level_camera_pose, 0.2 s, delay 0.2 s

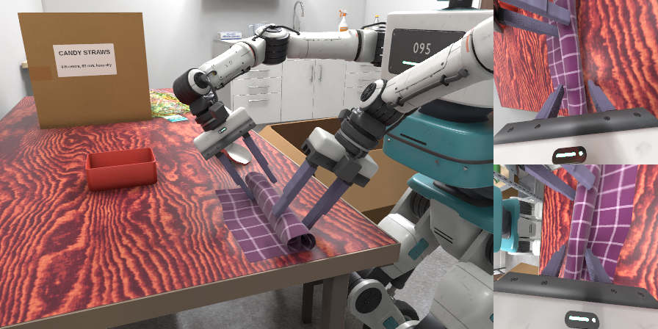R 28 350 798, 55 83 -7, -82 52 -23, 49. L 87 352 659, -53 84 7, 83 51 24, 61. Camera 385, 0 35 94, 100 1 0
R507588449555583493418552477049 L522588415447584507583551524061

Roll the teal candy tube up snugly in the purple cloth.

R507587450538592490410535475061 L521588414461591510590536525037
